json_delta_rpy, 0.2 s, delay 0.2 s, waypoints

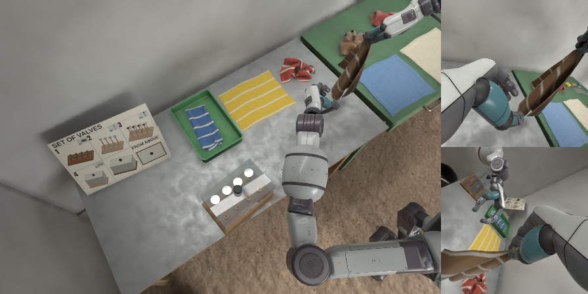R 781 -59 426, 50 11 -86, 9 98 17, 0, tips 20 52 154, 27 64 155, 6 61 154. L 743 126 267, -14 -81 -57, -99 17 0, 38, tips 21 -29 153, 30 -87 155, 6 -87 155. Base. Camera 415 822 1268, 37 -20 -91, -58 -81 -6

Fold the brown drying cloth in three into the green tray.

{"right": {"position": {"x": 0.4, "y": 0.4, "z": 0.2}, "rotation": {"roll": 0.4, "pitch": 0.6, "yaw": -0.6}, "thumb": {"thumb_x": 5.7, "thumb_y": 32.6, "thumb_z": -14.4}, "index": {"index_x": 1.4, "index_y": -21.3, "index_z": -9.5}, "middle": {"middle_x": 0.9, "middle_y": -9.6, "middle_z": -5.0}}, "left": {"position": {"x": 0.7, "y": -1.2, "z": 0.6}, "rotation": {"roll": 0.5, "pitch": 0.0, "yaw": 0.2}, "thumb": {"thumb_x": 0.2, "thumb_y": -0.5, "thumb_z": 0.6}, "index": {"index_x": 0.0, "index_y": -0.2, "index_z": 0.0}, "middle": {"middle_x": 0.7, "middle_y": -0.8, "middle_z": -0.3}}, "base": {"forward": 0.6, "left": 0.1, "turn_left": 0.0}}
